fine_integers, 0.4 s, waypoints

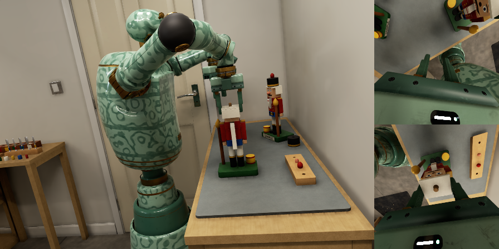R 392 -161 1052, 0 -1 -100, 100 -2 0, 61. L 350 1 1087, 0 0 -100, -72 -70 0, 33. Base. Camera 434 -1159 1255, -20 95 -23, 97 17 -15
39219,-16131,105208,22374,21938,-50,6112,34967,127,108711,-28939,12217,-5,3349,0,0,0

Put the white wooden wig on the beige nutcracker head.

39172,-16133,105162,22331,21896,-148,7612,34990,105,108702,-28939,12217,2,3349,-2,1,0
